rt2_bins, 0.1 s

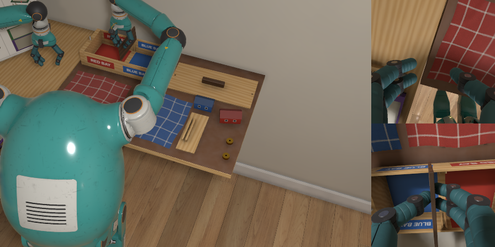R 589 -97 158, -1 -1 -100, 28 96 -2, 0, tips 0 -9 144, 12 7 146, -12 7 146. L 442 171 169, 0 0 -100, 0 -100 0, 44, tips 0 32 145, 12 -30 147, -12 -30 147. Base. Camera -853 -409 1349, 66 1 -75, 7 -100 4

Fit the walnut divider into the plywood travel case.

0 128 128 128 128 128 128 255 128 128 128 128 128 128 128 128 128 128 128 128 128 128 128 165 128 128 128 128 128 128 128 128 128 135 130 129
